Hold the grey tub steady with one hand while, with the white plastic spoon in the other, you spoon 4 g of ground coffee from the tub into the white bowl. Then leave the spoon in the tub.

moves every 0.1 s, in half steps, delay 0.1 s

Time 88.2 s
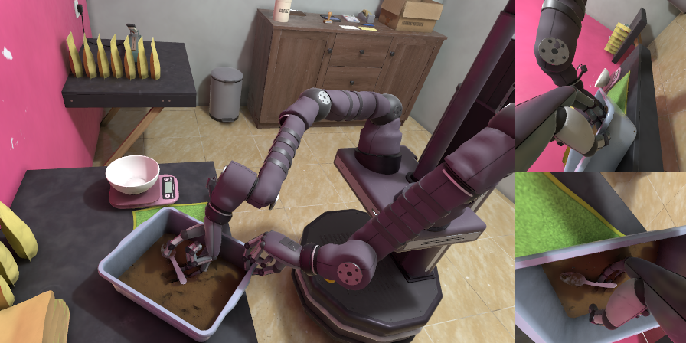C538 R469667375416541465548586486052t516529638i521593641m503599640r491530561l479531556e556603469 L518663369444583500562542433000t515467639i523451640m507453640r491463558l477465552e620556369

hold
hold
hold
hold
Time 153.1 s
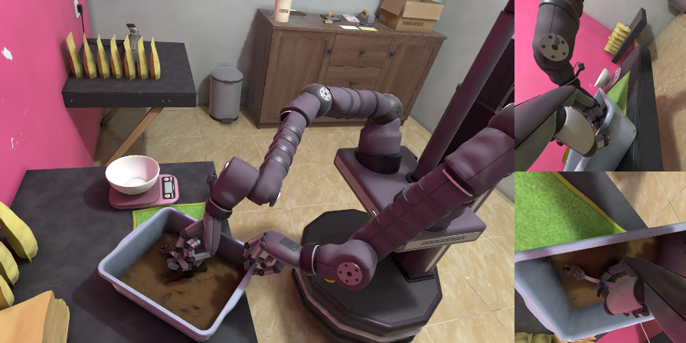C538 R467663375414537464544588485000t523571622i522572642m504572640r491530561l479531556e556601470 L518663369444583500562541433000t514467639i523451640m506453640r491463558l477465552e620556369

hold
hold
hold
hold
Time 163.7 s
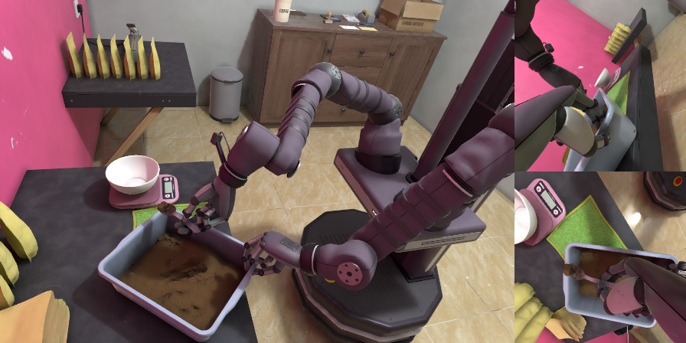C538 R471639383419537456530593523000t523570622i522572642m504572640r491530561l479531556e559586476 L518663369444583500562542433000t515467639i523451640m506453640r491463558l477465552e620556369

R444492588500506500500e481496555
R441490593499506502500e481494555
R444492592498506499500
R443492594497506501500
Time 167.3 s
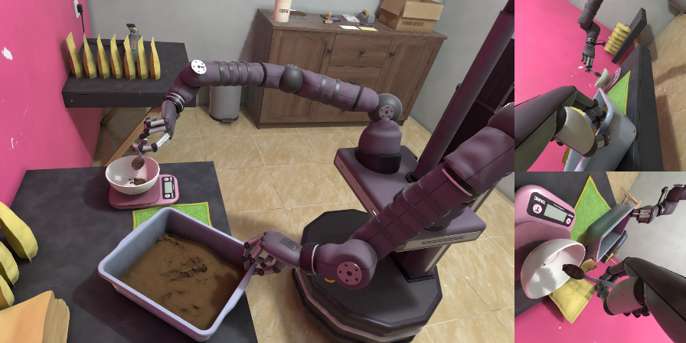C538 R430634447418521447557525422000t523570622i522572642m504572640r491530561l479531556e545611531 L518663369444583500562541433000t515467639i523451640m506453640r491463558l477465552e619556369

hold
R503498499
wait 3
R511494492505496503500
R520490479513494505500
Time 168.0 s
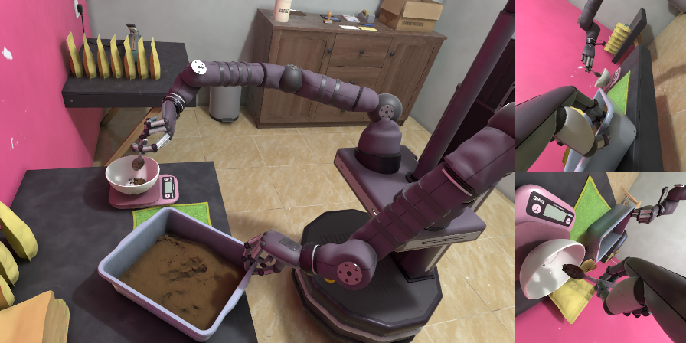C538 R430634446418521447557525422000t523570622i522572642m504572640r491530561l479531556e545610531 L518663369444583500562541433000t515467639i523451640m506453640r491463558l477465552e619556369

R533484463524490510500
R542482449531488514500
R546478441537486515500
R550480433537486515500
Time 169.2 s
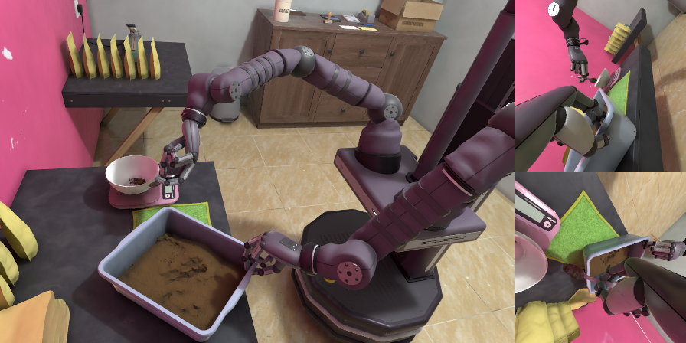C538 R453633413424532443560569459000t523570622i522572642m504572640r491530561l479531556e549589514 L518663369444583500562541433000t515467639i523451640m506453640r491463558l477465552e619556369

R557516406524490510500
R556516408524490510500e510498420
R555516407524490510500
R556516408524492510500
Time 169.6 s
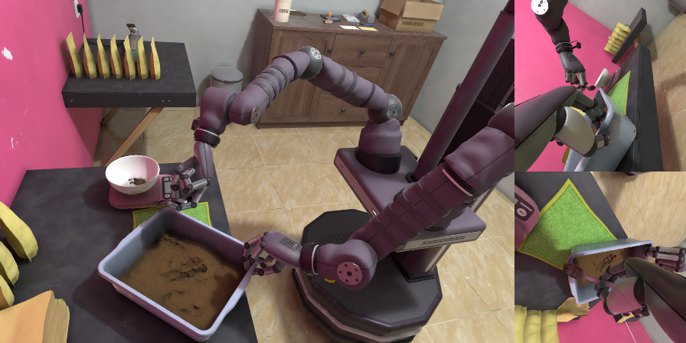C538 R464637394425536444556579475000t523570622i522572642m504572640r491530561l479531556e552585497 L518663369444583500562541433000t515467639i523451640m506453640r491463558l477465552e620556369

R557516406524492510500
R556514409524492510500
R546514423520492508500
R536510442515494506500
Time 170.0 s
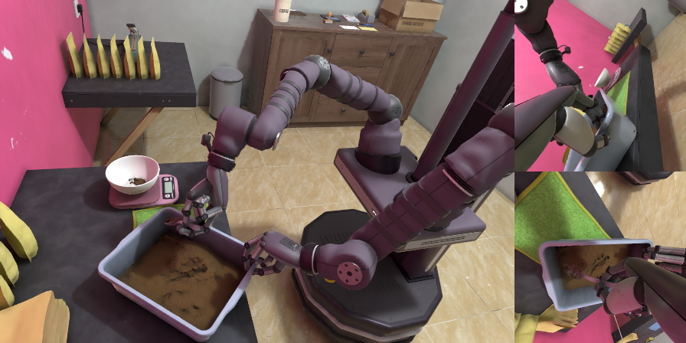C538 R474640377426540446552585491000t523570622i522572642m504572640r491530561l479531556e556587480 L518663369444583500562541433000t515467639i523451640m506453640r491463558l477465552e620556369

R520504470
R511500488
hold
hold
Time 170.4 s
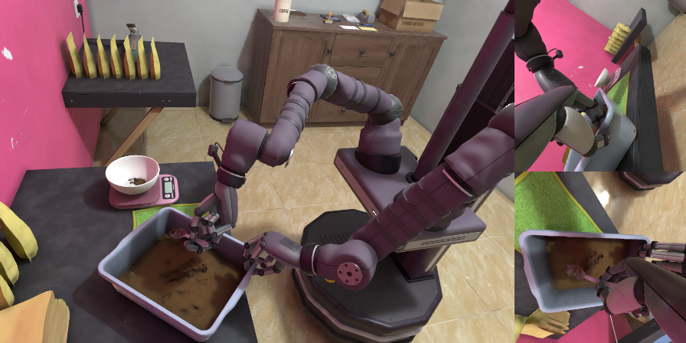C538 R478642371426541447551586496000t523570622i522572642m504572640r491530561l479531556e558588476 L518663369444583500562541433000t515467639i523451640m506453640r491463558l477465552e620556369

hold
hold
R505514491501504503500
R504530479500508504500
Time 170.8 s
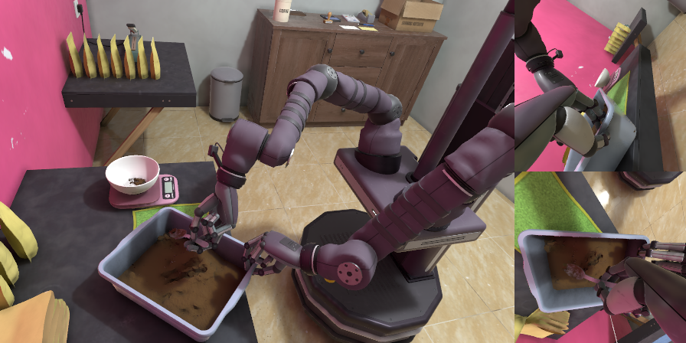C538 R478642371426541446551586496000t523570622i522572642m504572640r491530561l479531556e558588476 L518663369444583500562541433000t515467639i523451640m506453640r491463558l477465552e620556369

R508556463498514504500
R507568461495518502500
R507564472491514495500
R503552490488508492500
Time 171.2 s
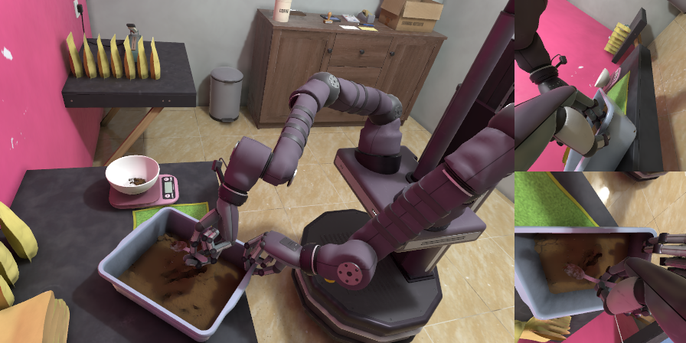C538 R478652365421540453549586490000t523570622i522572642m504572640r491530561l479531556e560594467 L518664369444583500562541433000t515467639i523451640m506453640r491463558l477465552e620556369

R495538506488502492500
R489536512492498494500
R482528518498494499500
R477520519502492501500
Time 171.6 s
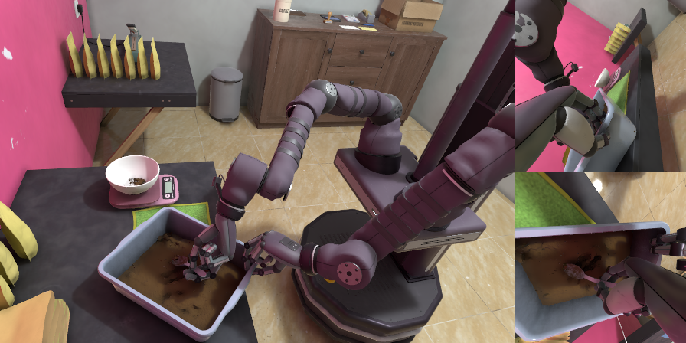C538 R478659365422540452553584485000t523570622i522572642m504572640r491530561l479531556e558597469 L518663369444583500562541433000t515467639i523451640m506453640r491463558l477465552e620556369

R473510522503490504500
R471506526503490504500
R471502526504490506500
R471500526504490506500
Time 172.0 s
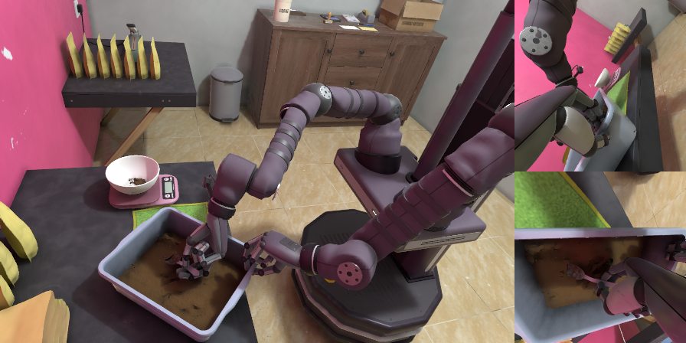C538 R473662368424540448552584489000t523570622i522572642m504572640r491530561l479531556e556600471 L518663369444583500562541433000t515467639i523451640m506453640r491463558l477465552e620556369

R474500525507490508500
R479500519511490513500
R490498511516492522500
R502496501521496529500
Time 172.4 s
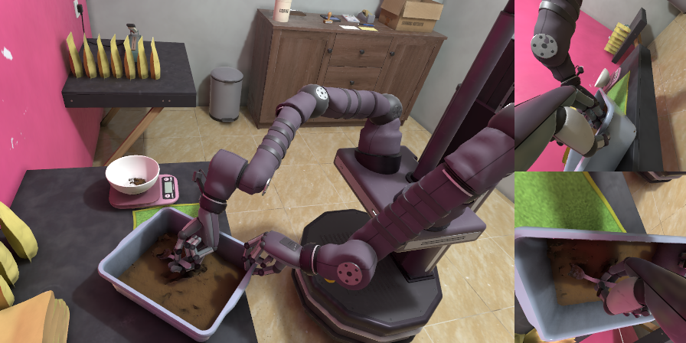C538 R467663372426538445547588497000t523570622i522572642m504572640r491530561l479531556e555602472 L518663369444583500562541433000t515467639i523451640m506453640r491463558l477465552e620556369

R511488497524498532500
R514480494525498535500e519474476
R515464497522496532500
R516446499517494524500
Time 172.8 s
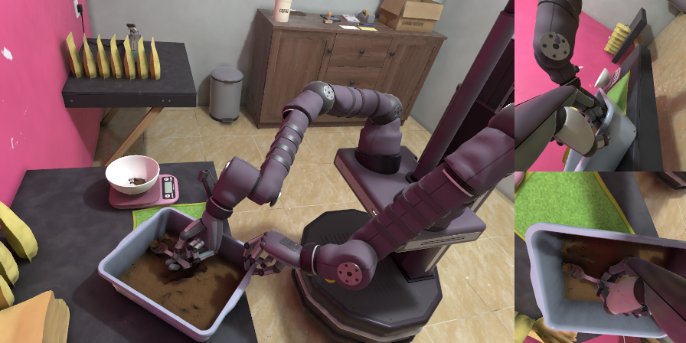C538 R469660372420530448529595512000t523570622i522572642m504572640r491530561l479531556e558596469 L518663369444583500562542433000t515467639i523451640m506453640r491463558l477465552e620556369

R517420502511492517500
R520408501508490511500
R517414502505490507500
R514432503
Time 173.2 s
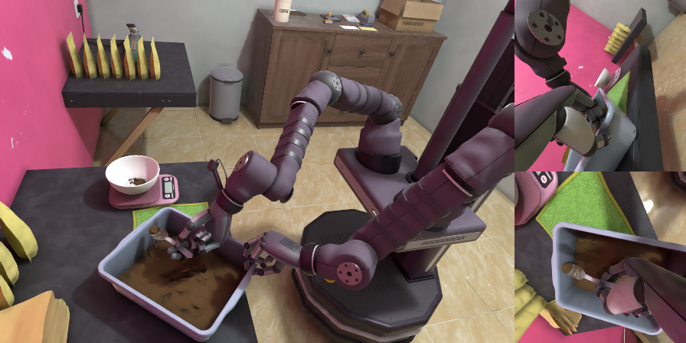C538 R471647371420526446518596520000t523570622i522572642m504572640r491530561l479531556e561587471 L518663369444583500562542433000t515467639i523451640m506453640r491463558l477465552e619556369

R508460502501496503500
hold
hold
hold
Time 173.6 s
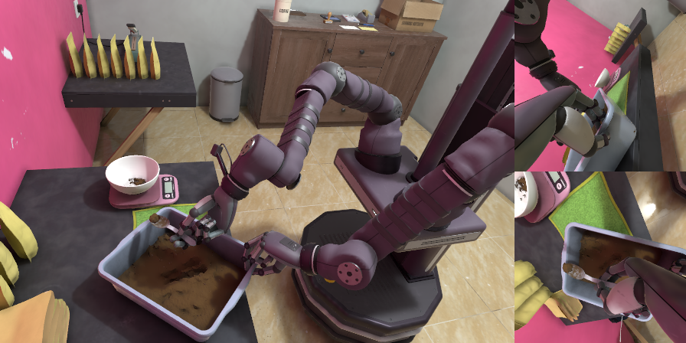C538 R473640371421525444516597521000t523570622i522572642m504572640r491530561l479531556e562584472 L518663369444583500562542433000t515467639i523451640m506453640r491463558l477465552e619556369

hold
hold
hold
R503496504
hold
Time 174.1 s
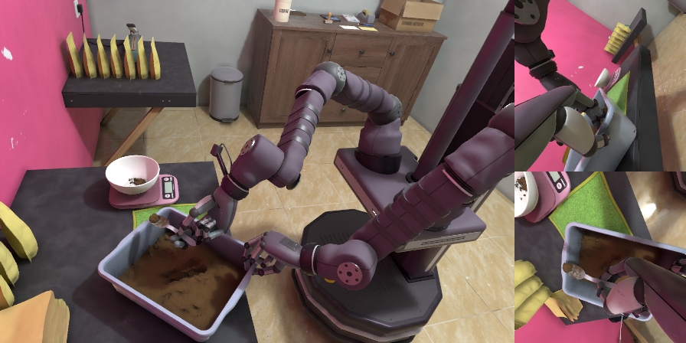C538 R473640371421525444516597521000t523570622i522572642m504572640r491530561l479531556e562584472 L518663369444583500562541433000t515467639i523451640m506453640r491463558l477465552e619556369

hold
R501498503
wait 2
R493496519
R483494538500502500500
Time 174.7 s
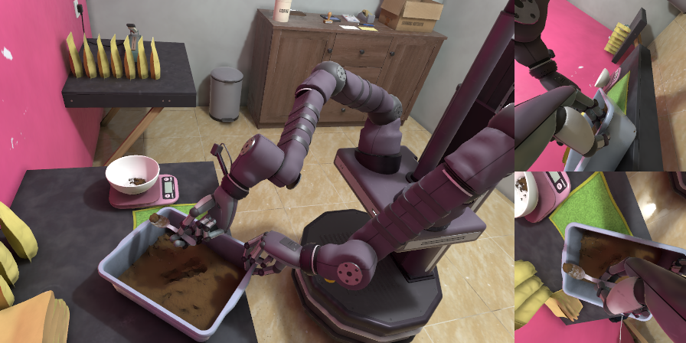C538 R472640372421525444516597521000t523570622i522572642m504572640r491530561l479531556e562584472 L518663369444583500562542433000t515467639i523451640m506453640r491463558l477465552e619556369

R469492565498504499500
R462492584
R456492594499504497500
R454492598499504497500e481486567
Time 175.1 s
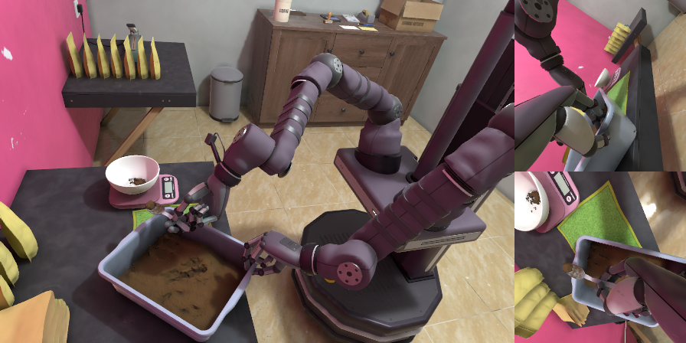C538 R467639383420525445516597520000t523570622i522572642m504572640r491530561l479531556e560581478 L518663369444583500562542433000t515467639i523451640m506453640r491463558l477465552e619556369

R454492598499504497500e482490565
R454490598496504498500e485490564
R455490596496504498500e490490560
R455490596498506499500e490494555
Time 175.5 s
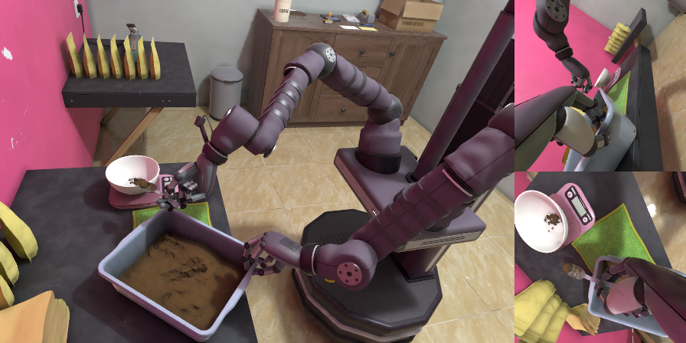C538 R458638400419525447518597518000t523570622i522572642m504572640r491530561l479531556e557578490 L518663369444583500562542433000t515467639i523451640m506453640r491463558l477465552e619556369

R453490595499506497500
R454490593497504496500
R457490584494504495500
R461490572489506490500
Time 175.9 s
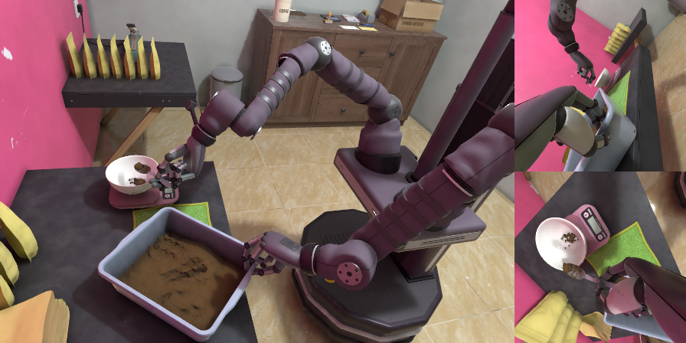C538 R450636417418526449521596516000t523570622i522572642m504572640r491530561l479531556e555577501 L518663369444583500562542433000t515467639i523451640m506453640r491463558l477465552e619556369

R468490553484508483500
R474488538478508477500
R476488524473508473500
R477488519470510471500
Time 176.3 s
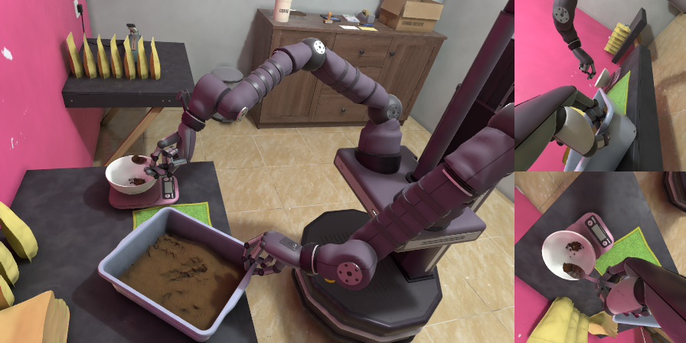C538 R443635426419531450534594503000t523570622i522572642m504572640r491530561l479531556e552581507 L518663369444583500562541433000t515467639i523451640m506453640r491463558l477465552e619556369

R477488518469510473500
R479490519467510476500
R481490519466510478500
R482490522464512479500
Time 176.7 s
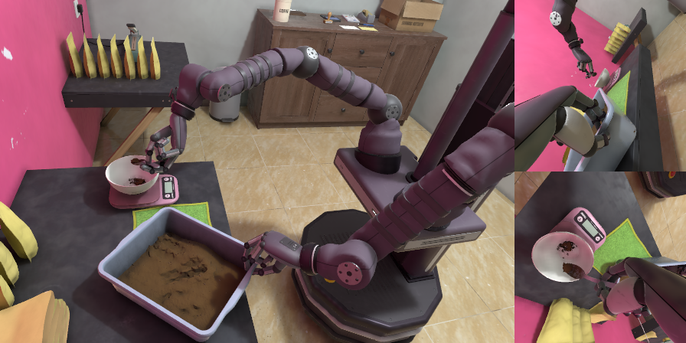C538 R439634428421533449547587485000t523570622i522572642m504572640r491530561l479531556e550587508 L518663369444583500562541433000t515467639i523451640m506453640r491463558l477465552e620556369

R482492527463512481500
R483494529462512483500
R484498530461512484500
R486498531460512486500
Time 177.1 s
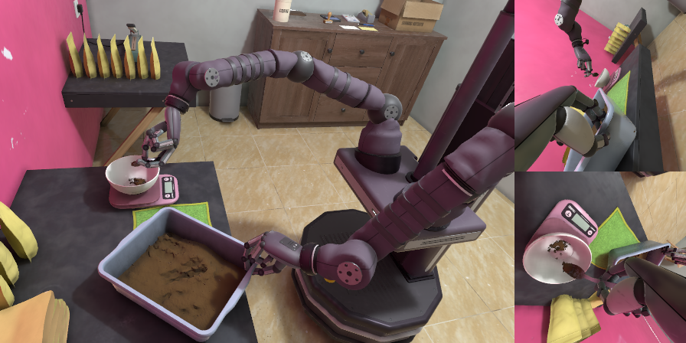C538 R435632433421531447555573459000t523570622i522572642m504572640r491530561l479531556e547593513 L518663369444583500562541433000t515467639i523451640m506453640r491463558l477465552e620556369

R488500532459512488500
R489500535458510490500
R490502537458508490500
R489506539458508490500
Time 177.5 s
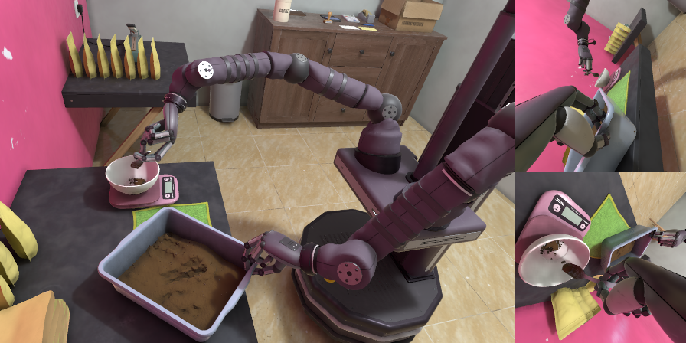C538 R433632439419523446557555439000t523570622i522572642m504572640r491530561l479531556e546599523 L518663369444583500562541433000t515467639i523451640m506453640r491463558l477465552e620556369

R492508538457506491500
R492508538457506491500
R494506533462504494500
R496504525473504495500
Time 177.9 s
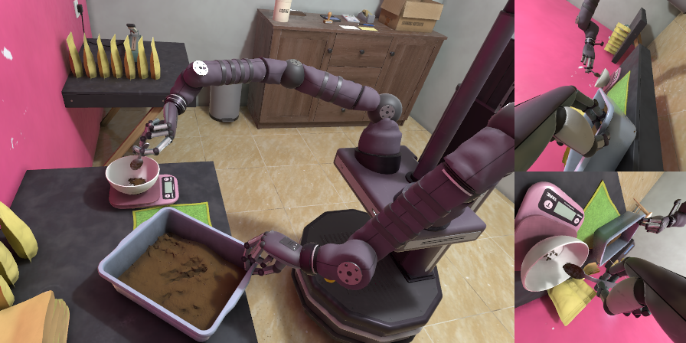C538 R431634445418515445557536426000t523570622i522572642m504572640r491530561l479531556e546605529 L518663369444583500562541433000t515467639i523451640m506453640r491463558l477465552e620556369

R499500515483502498500
hold
hold
hold
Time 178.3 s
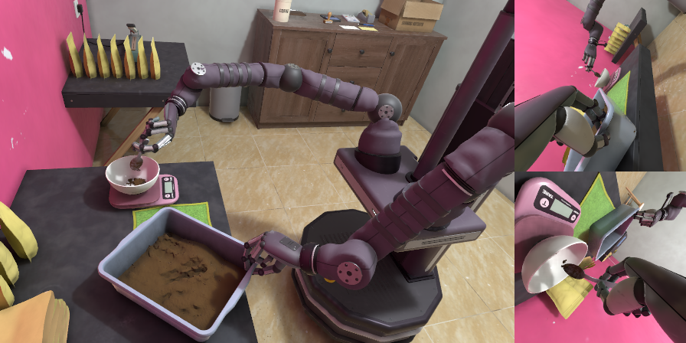C538 R430634447418511445556528422000t523570622i522572642m504572640r491530561l479531556e546611533 L518663369444583500562541433000t515467639i523451640m506453640r491463558l477465552e620556369

hold
hold
R503498499
hold
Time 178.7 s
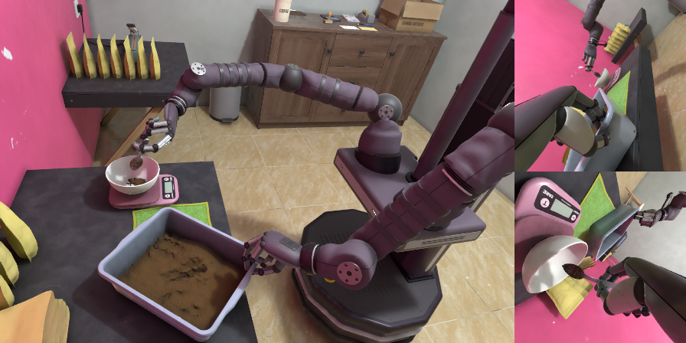C538 R430634447418511445556528422000t523570622i522572642m504572640r491530561l479531556e546611533 L518663369444583500562541433000t515467639i523451640m506453640r491463558l477465552e620556369

hold
hold
R510494489508498502500
R518490478516498504500
R532482460527496505500
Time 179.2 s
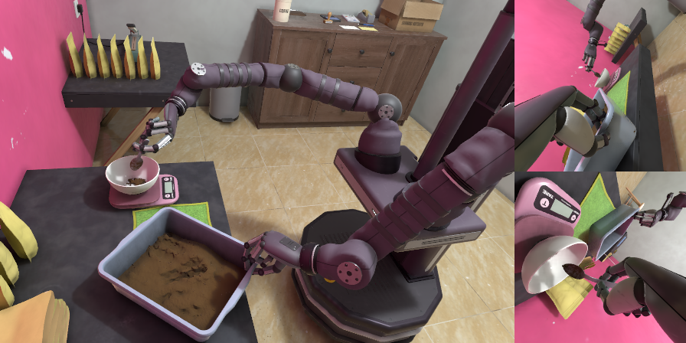C538 R431634446418512444556530423000t523570622i522572642m504572640r491530561l479531556e546609533 L518663370444583500562541433000t515467639i523451640m506453640r491463558l477465552e620556369

R540478449535496507500
R545476438541496508500
R548480433543496509500
R550486429539498507500
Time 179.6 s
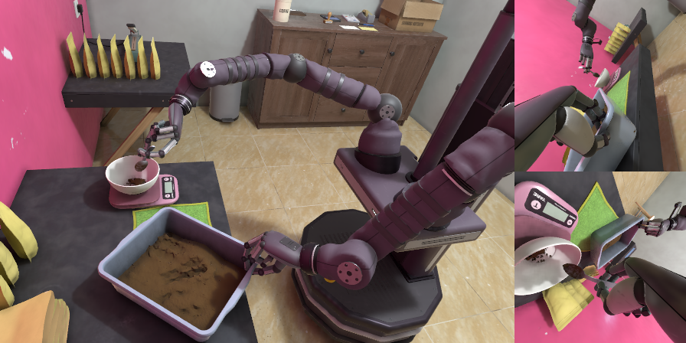C538 R437631438418519445557546431000t523570622i522572642m504572640r491530561l479531556e547599530 L518663369444583500562541433000t515467639i523451640m506453640r491463558l477465552e620556369

R549492426536498505500
R548500424531498505500
R548506419529498506500
R552512412527498505500
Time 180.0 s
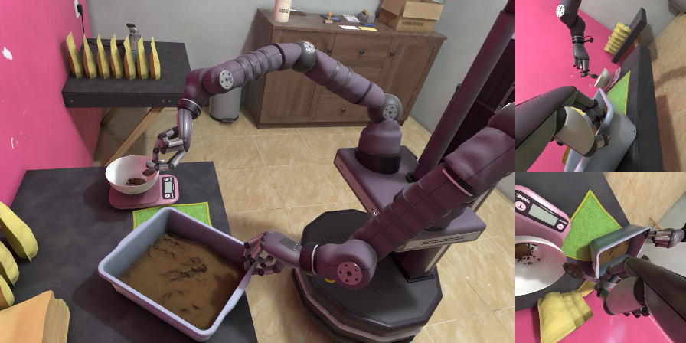C538 R445631425419528449556562445000t523570622i522572642m504572640r491530561l479531556e550586519 L518663369444583500562541433000t515467639i523451640m506453640r491463558l477465552e619556369

R554514408527498505500
R554514404527498505500
R553514406527498505500
R554516404527498505500
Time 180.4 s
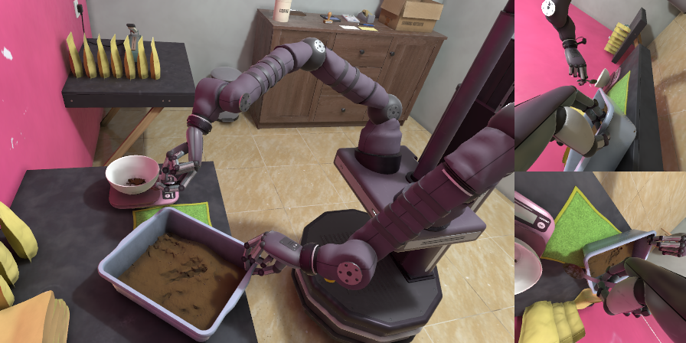C538 R456634407418534453554573459000t523570622i522572642m504572640r491530561l479531556e555579501 L518663369444583500562541433000t515467639i523451640m506453640r491463558l477465552e619556369

R553516406529498506500
R554516404529498506500
R556516405527498505500
R556518405527498505500
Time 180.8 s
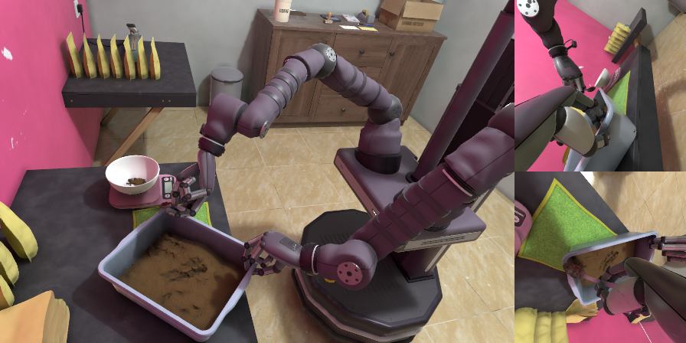C538 R464637392418538458552580471000t523570622i522572642m504572640r491530561l479531556e558579487 L518663369444583500562541433000t515467639i523451640m506453640r491463558l477465552e619556369

R554516408526498507500
R545514422521498506500
R535510441516498504500
R521504468
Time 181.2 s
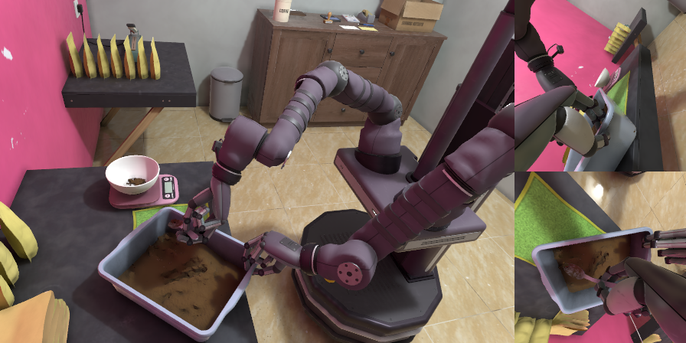C538 R473641376417542463550586486000t523570622i522572642m504572640r491530561l479531556e563584469 L518663369444583500562542433000t515467639i523451640m506453640r491463558l477465552e619556369

R511500488504500502500
hold
hold
hold
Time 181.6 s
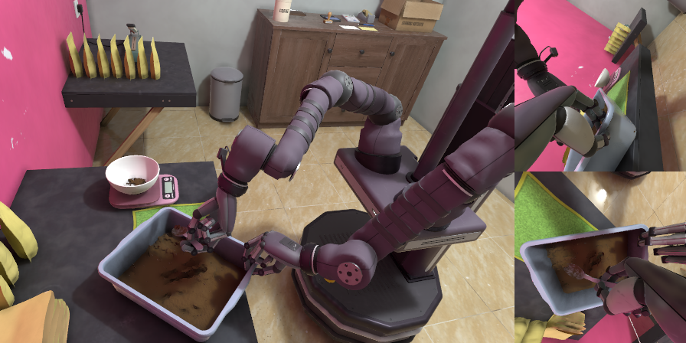C538 R476642371417543464549587489000t523570622i522572642m504572640r491530561l479531556e566587464 L518663369444583500562541433000t515467639i523451640m506453640r491463558l477465552e619556369

hold
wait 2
R500496504
hold
hold
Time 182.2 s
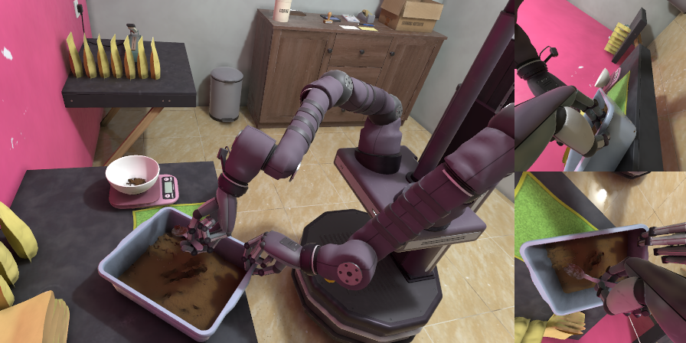C538 R476642371417542464549587489000t523570622i522572642m504572640r491530561l479531556e566587464 L518663369444583500562542433000t515467639i523451640m506453640r491463558l477465552e619556369

hold
R505514494
R511534488
R517560480496500500500
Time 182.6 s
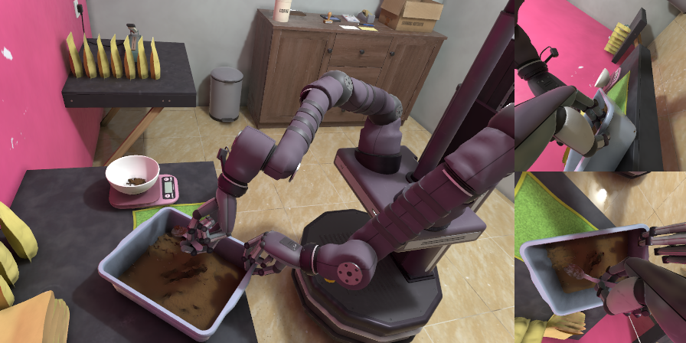C538 R476643371417542464549587489000t523570622i522572642m504572640r491530561l479531556e566587464 L518663369444583500562541433000t515467639i523451640m506453640r491463558l477465552e619556369

R520572479490500497500
R515566488488500494500
R506552501487500491500
R495540511488500492500
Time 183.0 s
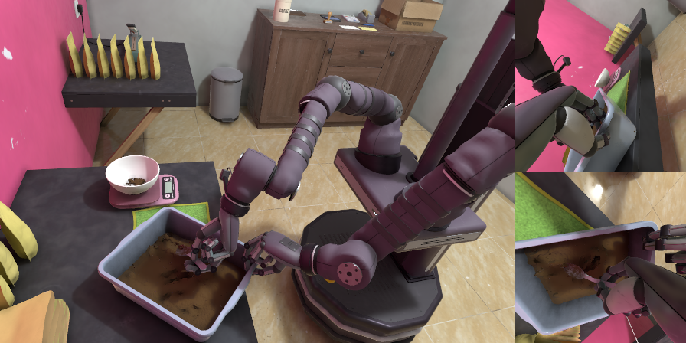C538 R478655367418542462551585485000t523570622i522572642m504572640r491530561l479531556e565590463 L518663369444583500562542433000t515467639i523451640m506453640r491463558l477465552e619556369

R486534513494498495500
R483528516498496499500
R477518518501494503500
R474508520502494505500
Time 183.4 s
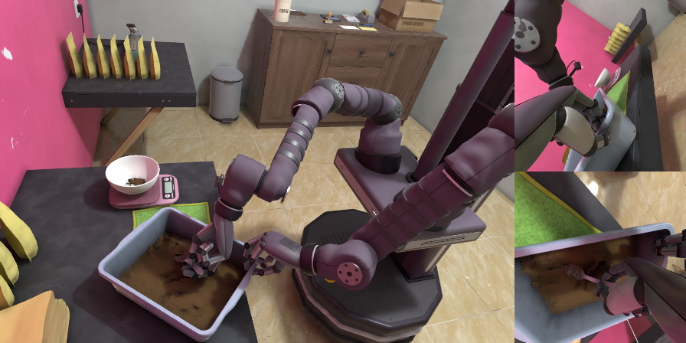C538 R475662370419543460553583483000t523570622i522572642m504572640r491530561l479531556e561594465 L518664369444583500562541433000t515467639i523451640m506453640r491463558l477465552e619556369

R470504523502494505500
R469504525502494505500
R469502525503494508500
R474500520506494510500
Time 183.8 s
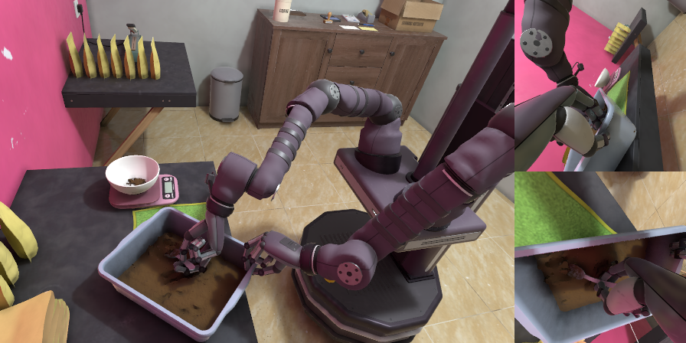C538 R470663373419541457551585486000t523570622i522572642m504572640r491530561l479531556e559596467 L518663369444583500562541433000t515467639i523451640m506453640r491463558l477465552e619556369

R480498517511494514500
R490498506519496521500
R501494498525498526500
R508490493527498530500
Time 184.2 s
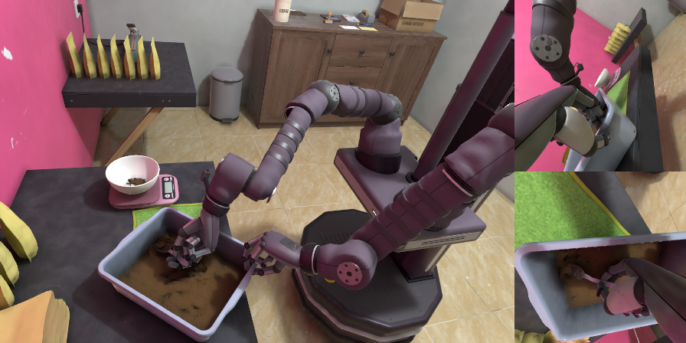C538 R467663375416536458541591496000t523570622i522572642m504572640r491530561l479531556e561596465 L518663369444583500562541433000t515467639i523451640m506453640r491463558l477465552e619556369

R512480490529498531500e530494464
R512462495525496526500
R515444497520494522500
R518420500514492516500
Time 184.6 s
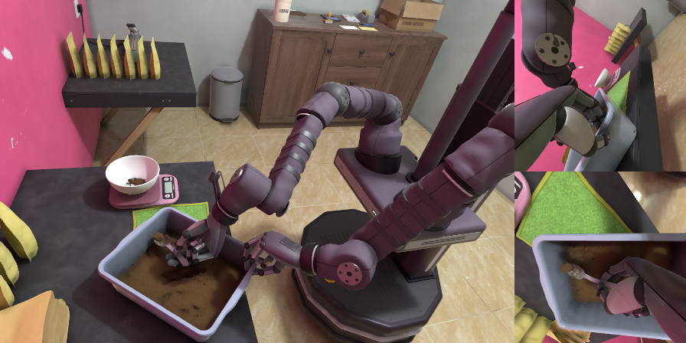C538 R468657373412528461525596512000t523570622i522572642m504572640r491530561l479531556e566592460 L518663369444583500562541433000t515467639i523451640m506453640r491463558l477465552e620556369

R520408501511490510500
R518412500506492505500
R513432502503494504500
R508460502
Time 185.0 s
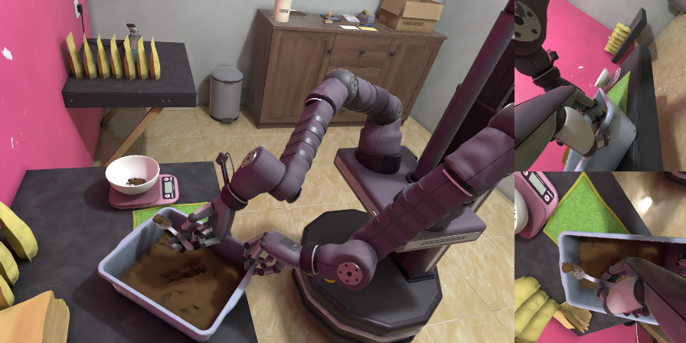C538 R471642373413525458519596518000t523570622i522572642m504572640r491530561l479531556e568584463 L518663369444583500562542433000t515467639i523451640m506453640r491463558l477465552e619556369

hold
hold
hold
hold
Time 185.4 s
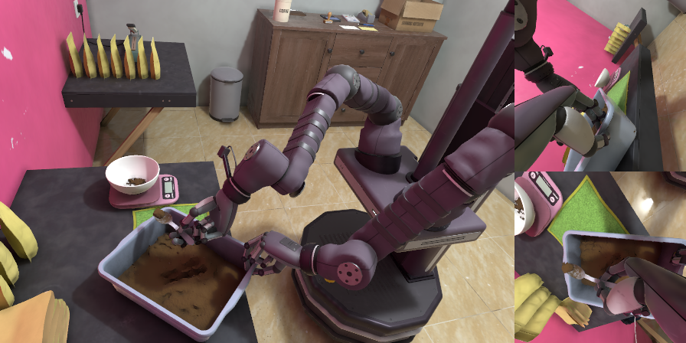C538 R472640373413525457519597518000t523570622i522572642m504572640r491530561l479531556e569582463 L518663369444583500562542433000t515467639i523451640m506453640r491463558l477465552e619556369

hold
hold
R494496517
R482494536500502500500
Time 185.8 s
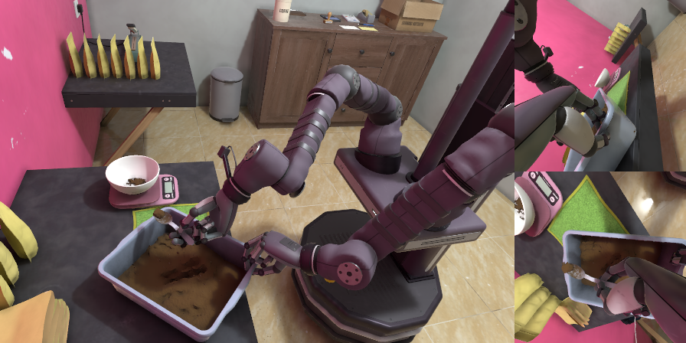C538 R472640373413525457519597518000t523570622i522572642m504572640r491530561l479531556e569582463 L518663369444583500562542433000t515467639i523451640m506453640r491463558l477465552e619556369

R464492560498504499500
R454492577498506499500
R448492588498506499500
R449490591498508499500
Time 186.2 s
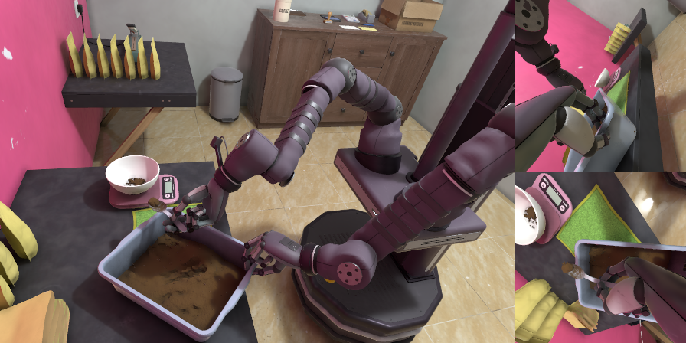C538 R465639384412525460520597517000t523570622i522572642m504572640r491530561l479531556e567580468 L518663369444583500562542433000t515467639i523451640m506453640r491463558l477465552e619556369

R449490591496508498500
R447490590496508498500
R447490590496508498500
R448490588499506497500
